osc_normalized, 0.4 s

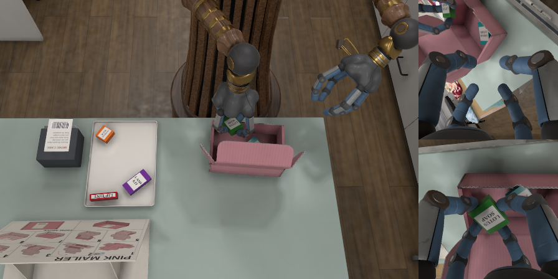R 517 -53 967, 17 -3 -99, 75 65 11, 55, tips 0 -37 178, 32 0 178, 0 37 178, -27 -1 178. L 481 231 1035, 37 -60 -71, -86 6 -50, 60, tips 0 40 179, 40 0 179, 0 -40 179, -40 0 179. Base. Camera 1035 -171 2040, -40 4 -92, 2 100 4

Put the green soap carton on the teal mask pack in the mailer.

[0.240, 0.485, -0.179, 0.024, 0.192, -0.001, 0.59, 0.000, 0.000, 0.000, 0.000, 0.000, 0.000, 0.000, 0.000, 0.000, -0.006, 0.003, 0.009, -0.002, 0.002, 0.000, 0.000, 0.000, 0.000, 0.39, 0.000, 0.000, 0.000, 0.000, 0.000, 0.000, 0.000, 0.000, 0.000, 0.000, 0.000, 0.000, 0.000, 0.000, 0.000]
